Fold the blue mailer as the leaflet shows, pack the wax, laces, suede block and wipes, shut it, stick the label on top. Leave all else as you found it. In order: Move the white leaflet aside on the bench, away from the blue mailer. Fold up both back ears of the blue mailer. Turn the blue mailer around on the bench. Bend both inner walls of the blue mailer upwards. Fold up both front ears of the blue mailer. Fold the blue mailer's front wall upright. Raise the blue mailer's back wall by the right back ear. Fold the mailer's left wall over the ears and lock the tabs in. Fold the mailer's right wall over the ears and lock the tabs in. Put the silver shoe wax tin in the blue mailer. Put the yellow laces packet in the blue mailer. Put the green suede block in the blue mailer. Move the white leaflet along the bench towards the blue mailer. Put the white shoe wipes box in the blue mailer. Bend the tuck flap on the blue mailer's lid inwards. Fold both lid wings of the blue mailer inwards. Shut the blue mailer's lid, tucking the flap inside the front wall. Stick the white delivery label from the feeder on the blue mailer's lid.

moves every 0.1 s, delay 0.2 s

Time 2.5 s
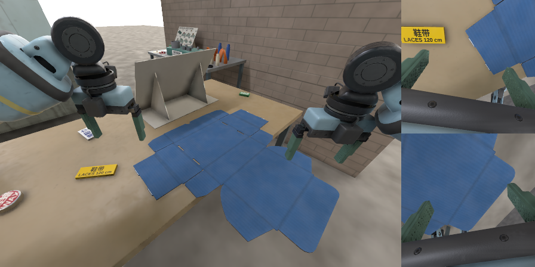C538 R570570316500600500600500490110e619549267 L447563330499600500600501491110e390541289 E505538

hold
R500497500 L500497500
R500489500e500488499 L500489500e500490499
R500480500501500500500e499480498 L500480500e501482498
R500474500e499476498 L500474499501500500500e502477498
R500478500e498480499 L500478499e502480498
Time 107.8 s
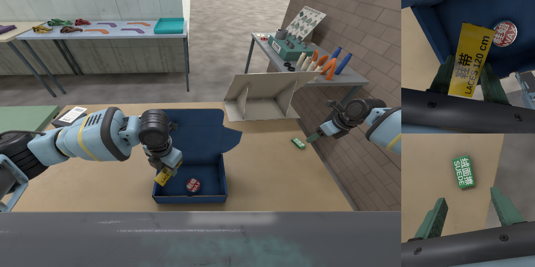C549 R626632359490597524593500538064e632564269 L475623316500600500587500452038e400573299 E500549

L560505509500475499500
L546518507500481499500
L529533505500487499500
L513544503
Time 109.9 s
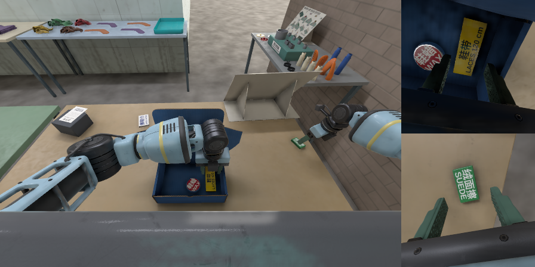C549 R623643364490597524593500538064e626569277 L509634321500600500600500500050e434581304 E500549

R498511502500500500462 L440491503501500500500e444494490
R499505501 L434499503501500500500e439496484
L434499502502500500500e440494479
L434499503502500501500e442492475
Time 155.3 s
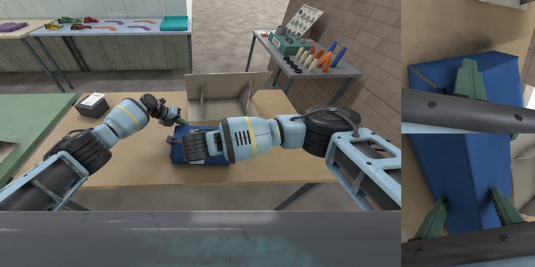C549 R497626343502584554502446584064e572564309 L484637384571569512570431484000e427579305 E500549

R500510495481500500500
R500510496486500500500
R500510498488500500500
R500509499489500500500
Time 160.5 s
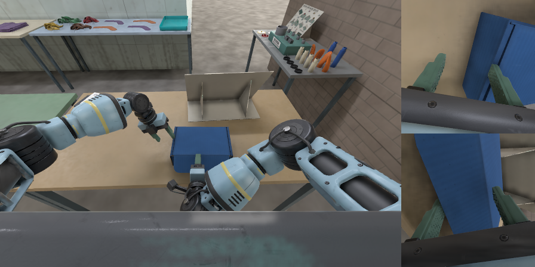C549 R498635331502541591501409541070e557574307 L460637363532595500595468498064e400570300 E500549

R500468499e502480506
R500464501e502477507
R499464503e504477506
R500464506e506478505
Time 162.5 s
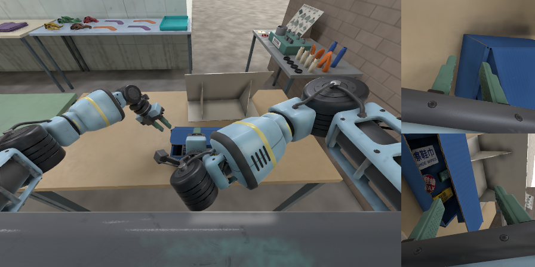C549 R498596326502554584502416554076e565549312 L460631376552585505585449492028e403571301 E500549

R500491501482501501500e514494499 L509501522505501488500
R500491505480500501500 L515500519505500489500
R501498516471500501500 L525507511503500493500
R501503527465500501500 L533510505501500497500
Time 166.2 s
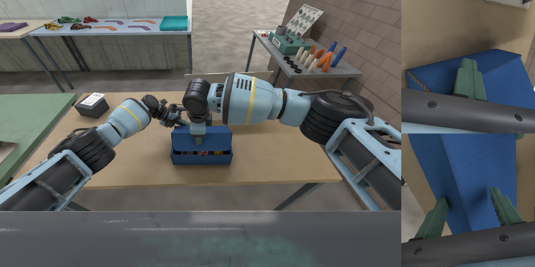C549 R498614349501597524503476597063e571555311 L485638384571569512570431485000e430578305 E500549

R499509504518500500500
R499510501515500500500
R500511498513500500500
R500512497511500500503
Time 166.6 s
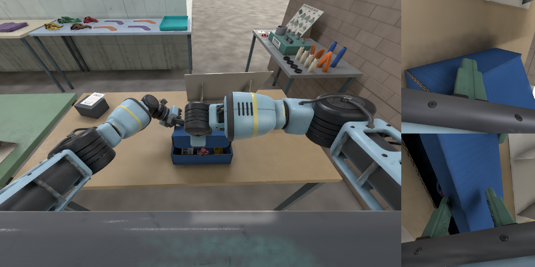C549 R498617350501587550502450587050e573557310 L485638384571569512570431485000e430578306 E500549

R500513496509501499500e496507500
R500513496508501499500
R500512497507500500500
R501510498505500500500
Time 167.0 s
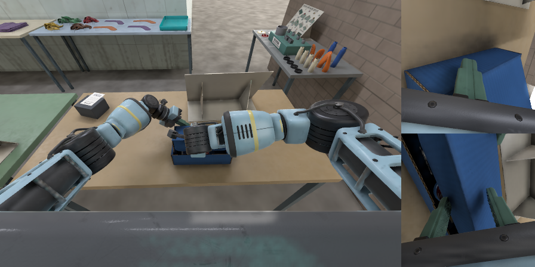C549 R498622348501578562502438578053e572561310 L485638384571569512570431485000e429578305 E500549

R501507499
hold
hold
R502501501493499500500
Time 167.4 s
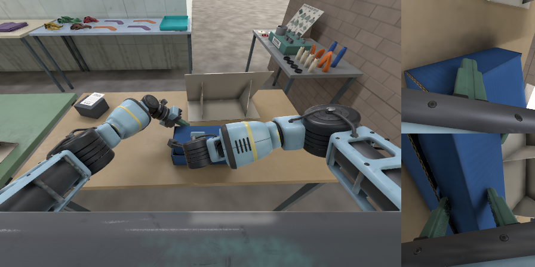C549 R498626346501573568502432573054e572564309 L485638384571569511570431484000e429579305 E500549

R503501501484497500510
R504502499475498499500
R502504494470500499509
R499506491472500500500
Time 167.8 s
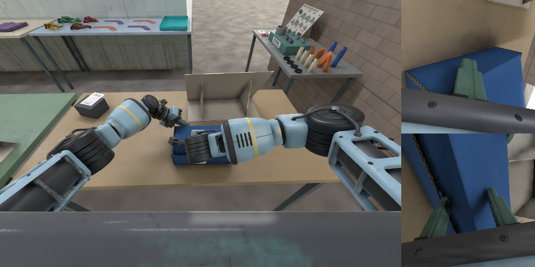C549 R498626346500580560500440580056e573563309 L485638384571569511570431484000e429579305 E500549

R499509491476500501500 L500500500
R500511494481500500500
R500510498486500500500
R500509499488500500500
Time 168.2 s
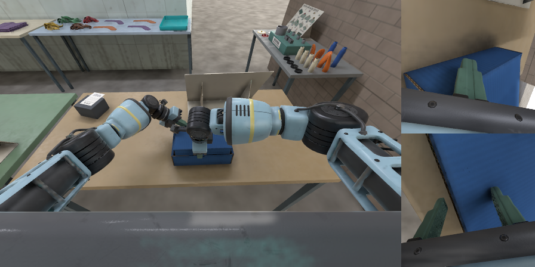C549 R499629343500597524500476597066e572562309 L485638383571569511570431485000e429579305 E500549

R500508500489500500500
R500507500493500500500
R501507500496500500500
hold
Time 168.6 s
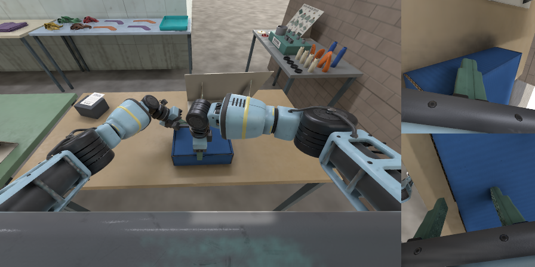C549 R499632342500600504499496600065e569565309 L485638383571569511570431485000e429579305 E500549

hold
hold
hold
R501492500e500492502 L495490507500498500500
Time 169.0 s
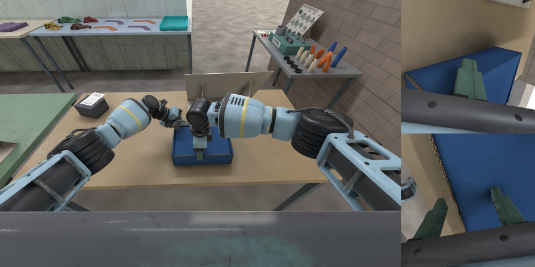C549 R499633342499600501499499600065e568565309 L485638384571569511570431484000e429579305 E500549

R502478500499499499460 L489478512500496500500
R508462502500496500460 L478465508501496500500
R518457501499494502460 L468461498500497501540
R534461501499490503500 L459461488498497504500
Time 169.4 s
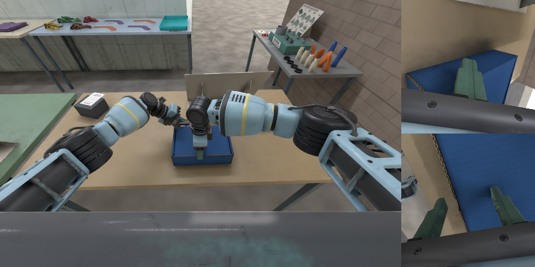C549 R499629342500600501499499600060e569562309 L483634386571569514571431487000e427577305 E500549

R548471502498487503500 L457464481497497509500
R555478502498486504500e552487487 L457474473494495520500e451471488
R556478502498485504500 L458482468491491529500e462462493
R556478501498485504500 L459487466489489534500
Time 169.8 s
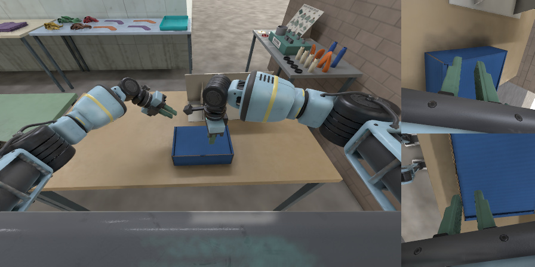C549 R513613343496600500485500599020e584555308 L467618383565574516576435492028e405572302 E500549

R555479501498485504500 L459490465488488535500
R553479502498486504500 L459488466489488535500
R549481502498487503500 L458486466489489536500
R539485501499489502500 L458485465488489536500
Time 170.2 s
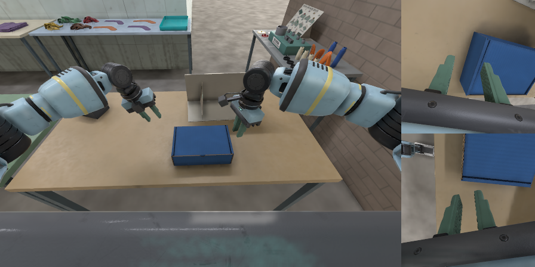C549 R536604343490599496463500593020e604551300 L449611369523597511596476511040e393557299 E500549

R527489501499492502500 L460483465488489536500e509478507
R514495501 L462482466489489535500e511472507
R505499501500499500500 L465482468490489533500e513468507
R500500500 L472485474492491526500e512473505
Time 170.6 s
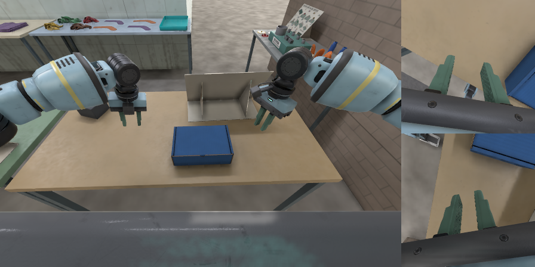C549 R553597344486599492449500586020e615549293 L431604354471596496592529527040e393547301 E500549

L480489481493494519500e510481504
L490493491496497510500e507490503
R500500500 L497498497e504497502
hold
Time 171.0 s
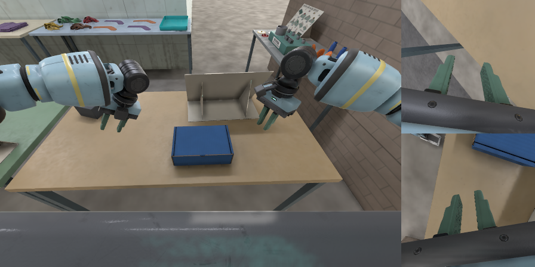C549 R554596344486599492448500585020e615548293 L419598343439577480570563533040e398536303 E500549

hold
hold
hold
B500501499
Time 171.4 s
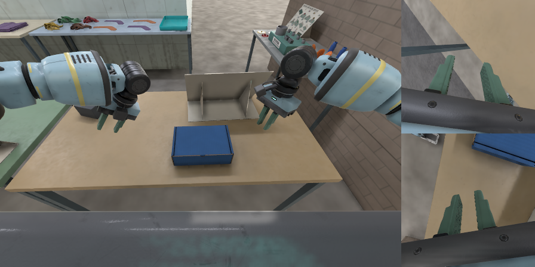C549 R554596344487599492448500585020e615548293 L418597342437575479568566533040e398535303 E500549

B501504497
B502507493
B503512489
B504516485
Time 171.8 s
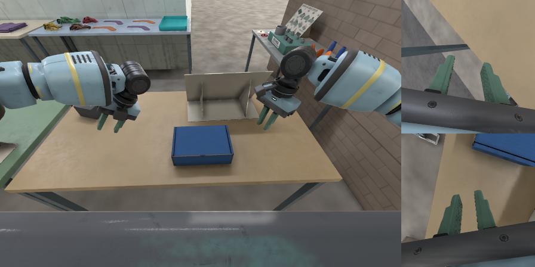C549 R554596344486599492448500585020e615548293 L418597342437575479568566533040e398536303 E500549

B505520481
B506523478
B506526475
B507529473
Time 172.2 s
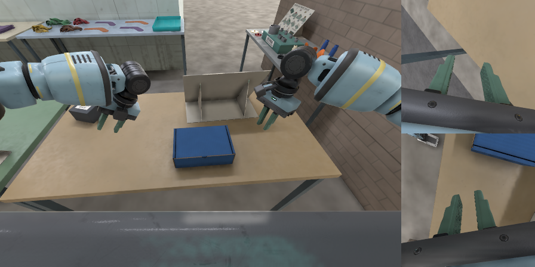C549 R554596344486599492448500585020e616548293 L418597342437575479568566533040e399536302 E500549

B508531470
B509533468
B509535466
B510537465
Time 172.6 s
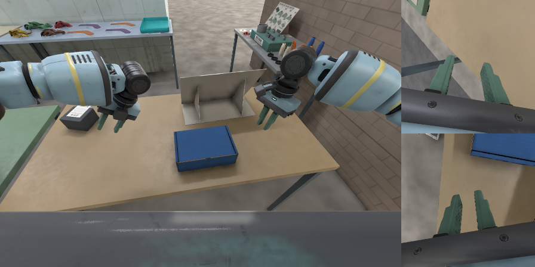C549 R554596344486599492448500585020e616548294 L418597342437575479568566533040e399536302 E500549

B510538464
B510539464
B510539464
B510538464
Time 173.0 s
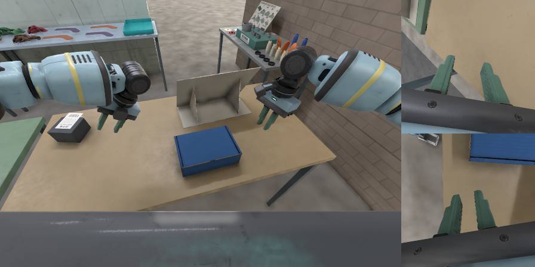C549 R554596344486599492448500585020e617548294 L418597342437575479568566533040e399536301 E500549

B510537464
B510536465
B509535467
B508533469
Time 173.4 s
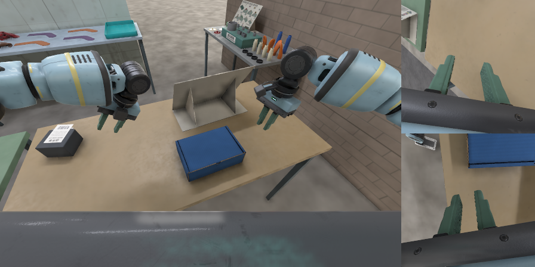C549 R554596344486599492448500585020e617548294 L418597342437575479568566533040e399536301 E500549

B508530471
B507528473
B506525476
B506521479
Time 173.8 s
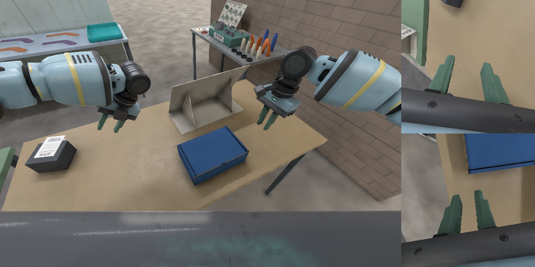C549 R554596344487599492448500585020e617548294 L418597342437575479568566533040e399536302 E500549

B505518483
B503514487
B502510490
B501506494
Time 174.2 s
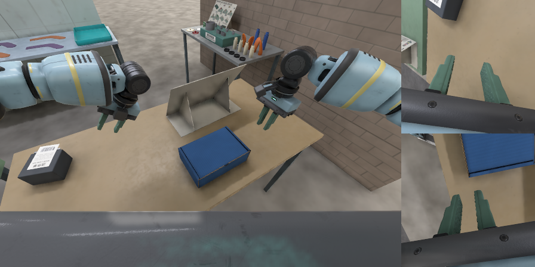C549 R554596344487599492448500585020e616548293 L418598342437575479568566533040e399536302 E500549

hold
hold
hold
R500506500499500500500e500512502 L500506500499500500500e497512502
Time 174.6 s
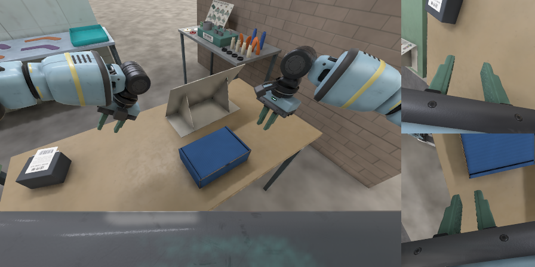C549 R554596344487599492448500585020e616548293 L418598342437575479568566533040e398536303 E500549

R499517500498500500500e500534506 L499517500498500500500e494523507
R499528499e501553509 L499528499e492528511
R500528500499500500500e501555509 L500527500499500500500e491524512
R501522500e501549507 L500521500e492519510
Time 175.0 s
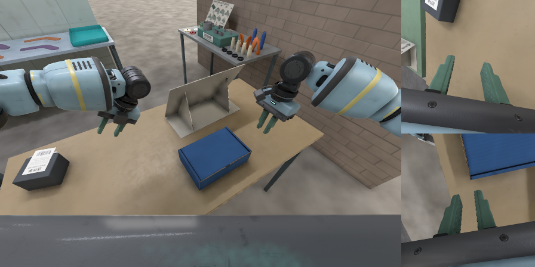C549 R554599340486599490448502585020e615552290 L418601338437575477568567531040e398538301 E500549

R500518500501500500500e499544507 L500517500501500500500e493516508
R499512500502500500500e498539507 L500511500502500500500e493513506
R499502501502500500500e497529507 L500503501502500500500e494508503
R500496501e497514504 L500497501
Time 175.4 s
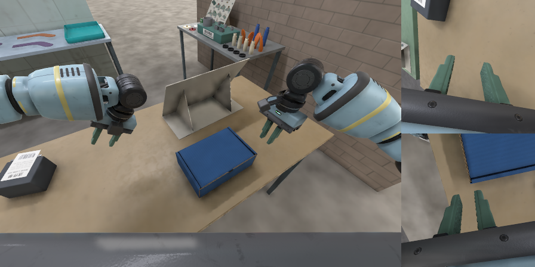C549 R554598330486599490448501585020e615563283 L418599328438575478568566531040e394536295 E500549

hold
L500500500
hold
hold
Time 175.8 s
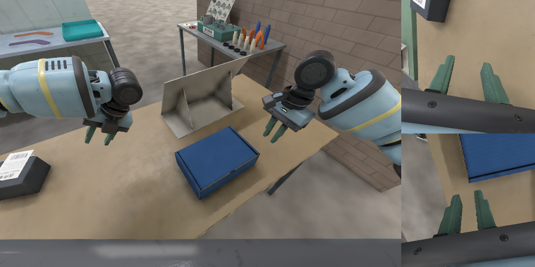C549 R554593327486599492448499585020e615567282 L418594326438575479568566532040e392534293 E500549

L492504501499500503500e501496500
L479508503498501507500e502490500
L462513506496502511500e503489500
L448517508494503515500e500500500
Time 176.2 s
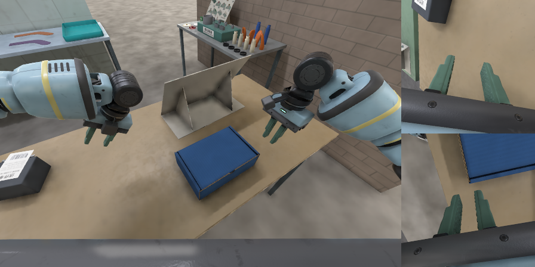C549 R554594327486599492448500585020e614567282 L415596326435573478566568531040e393534293 E500549

L440519510493503517500e499510501
L437522509492503518500e499518502
L436520510492504519500e500521502
L436521510492504519500
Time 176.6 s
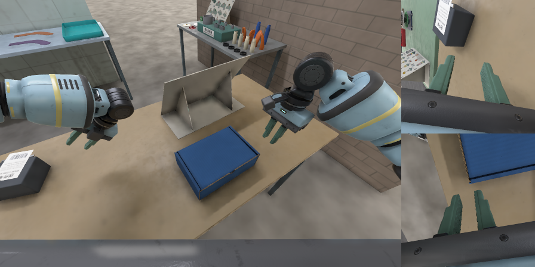C549 R554594327486599492448500585020e614567282 L393603329420555475550584522040e393533293 E500549

L438521510492504518500
L440520511493504518500
L449517509494504516500e501538498
L462513506495503512500e498536494
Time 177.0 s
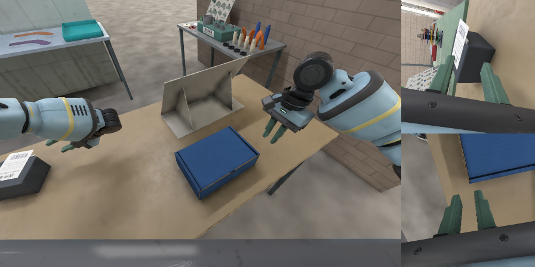C549 R554594327486599492448500585020e614567282 L366611334408528474526596510040e394543294 E500549

L476508503497502507500e497524495
Le499510497
L499502500
hold
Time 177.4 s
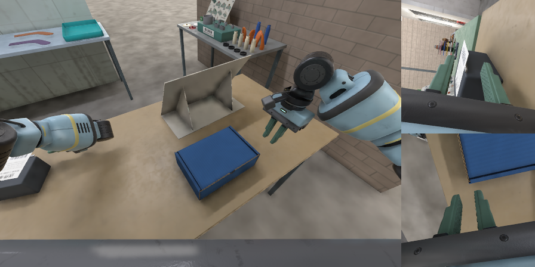C549 R554594327486599492448500585020e615567282 L352615336404512476511599503040e394556293 E500549

L500502499500500500500
hold
L498500499
L490502497
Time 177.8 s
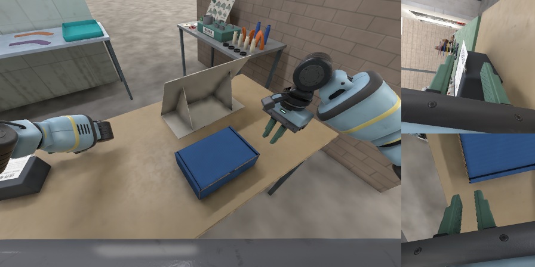C549 R554594327486599492448500585020e614567282 L352616336404512476511599503040e394558293 E500549

L482503494
L478503493e486505490
L478501494
L480501494
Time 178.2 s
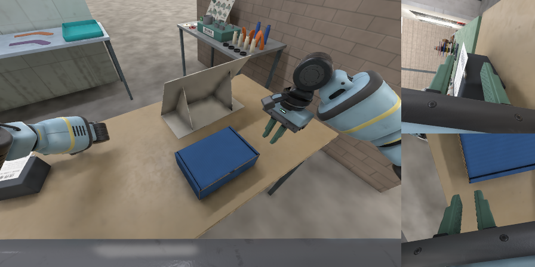C549 R554594327486599492448500585020e614567282 L347616335404512476511599503040e392558292 E500549

L484500496
L491500498
hold
L500500500
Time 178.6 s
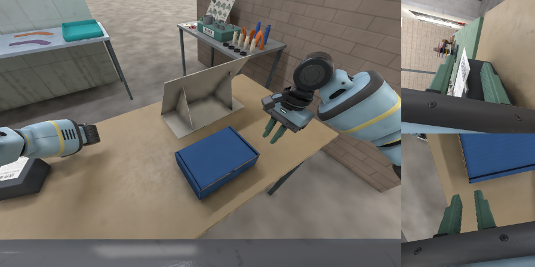C549 R554594327486599492448500585020e614567282 L339616333404512476511599503040e387559288 E500549

L500500500500500500460
hold
hold
hold
hold
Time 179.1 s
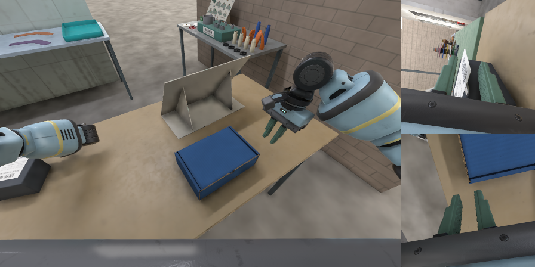C549 R554594327486599492448500585020e614567282 L339616333404512476511599503025e387559288 E500549

hold
L500502500
hold
hold
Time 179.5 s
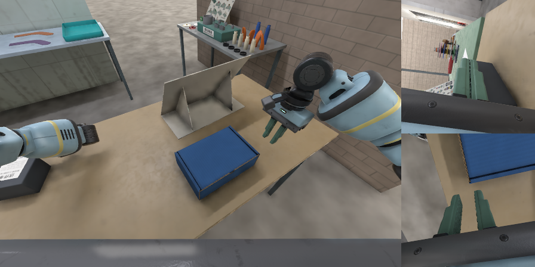C549 R554594327486599492448500585020e614567282 L339616333404511476511599503000e387559288 E500549

L498498506
L497493513
L496488518
L496487516
L497480512
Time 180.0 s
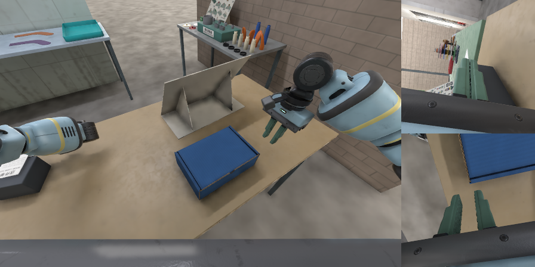C549 R554594327486599492448500585020e614567282 L338614336404512476511599503000e388559289 E500549

L498473509
L498472506
L499477503
L499487502
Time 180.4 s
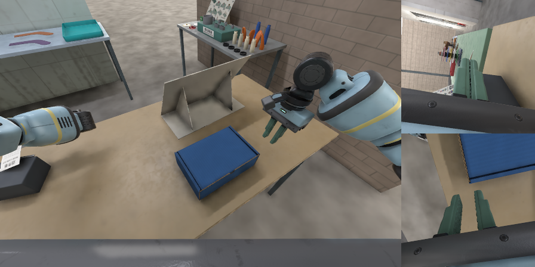C549 R554594327486599492448500585020e614567282 L337604341404512476512599503000e389556290 E500549

L500496501
hold
hold
R490501507500500500488e494492508 L513500499500507500500
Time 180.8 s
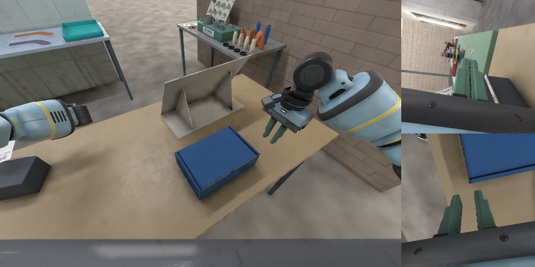C549 R554594327486599492448500585020e614567282 L337600341404512476512599503000e387552290 E500549

R479503515e488484515 L527499498500514500500
R471504521e479485521 L537499496500519500500
R467505525e470492523 L543500496500522500500
R464506527 L550501496500525500500
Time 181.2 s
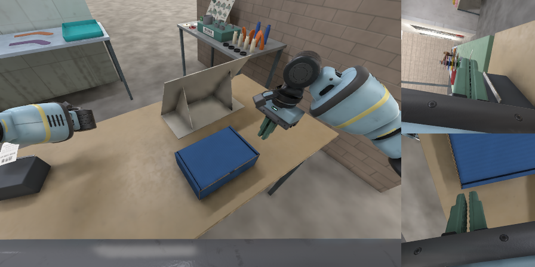C549 R548595331486599491448500585006e612564285 L344600341401512489512599501000e384548287 E500549

R462505528501500500500 L558500496500529500500e489494489
R468505523 L564501495499531500500e490502490
R483502512 L566500495500532500500e491508491
L568500494500533500500e492515491
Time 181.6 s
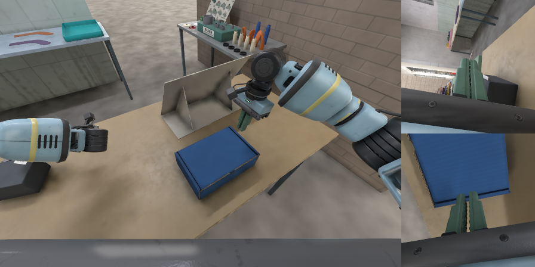C549 R533597343486599491448500585006e597562295 L367600339405513528512599496000e378543283 E500549

R501499500 L569499493500533500500e492520490
L570500493500533500500e494525491
L570501493500533500500e496527491
L571500493500533500500e497527491
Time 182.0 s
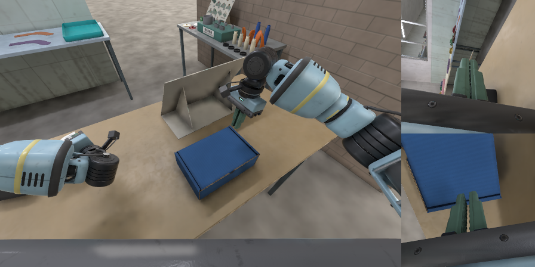C549 R531597345486599492448500585006e592561297 L396600336429513569509599490000e375548279 E500549

L572499492500533501500e499524493
L572501490500533501500e502520496
L573500489501534500500e505510503
L574500488500534500500e509503509
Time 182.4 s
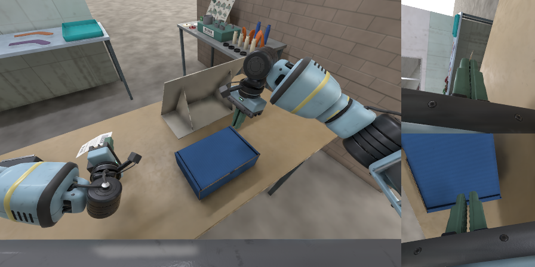C549 R531597345486599492448500585006e593561297 L426600332468514594503599486000e374559276 E500549

L574501488500534500500e511499513
L574500486500534500500e513496515
L574501485499534500500e515495516
L574500484499534500500e518493518
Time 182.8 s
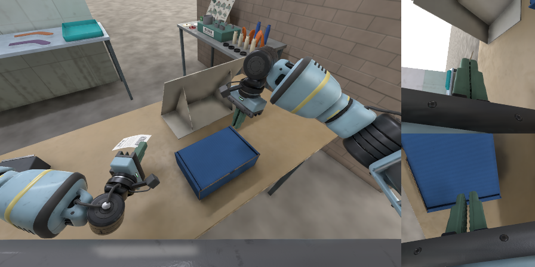C549 R531597345486599492448500585006e593561297 L457600327516514598497599486000e377561279 E500549

L573501483500533500500e522492521
L572502481500533500500e525491522
L570501481499533500500e527490521
R494502497 L560505483499529500500e526494518
